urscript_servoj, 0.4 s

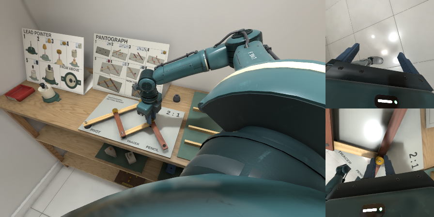R joints 75 67 -103 101 78 -66 28, 411 -355 897, 0 0 -100, 17 -98 0, 24. L joints 28 6 -118 31 65 -59 138, 200 254 547, -31 47 -82, 92 -6 -39, 110. Torso joints 497. Base. Head -48 46. Camera 83 -60 1426, 46 -52 -72, -75 -66 0
servoj([1.3136, 1.1629, -1.7935, 1.7667, 1.3666, -1.1458, 0.4844]) # right
rq_move(200) # right
servoj([0.4945, 0.1086, -2.0655, 0.5350, 1.1408, -1.0299, 2.4106]) # left
rq_move(0) # left
set_torso([0.497])
set_base([0.000, 0.000, 0.0000])
set_head([-0.8459, 0.8102])

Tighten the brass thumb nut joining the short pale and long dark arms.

servoj([1.2822, 1.1641, -1.7553, 1.7655, 1.3576, -1.1587, 1.3418]) # right
rq_move(255) # right
servoj([0.4930, 0.1064, -2.0649, 0.5289, 1.1421, -1.0286, 2.4077]) # left
set_base([0.000, 0.000, -0.0001])
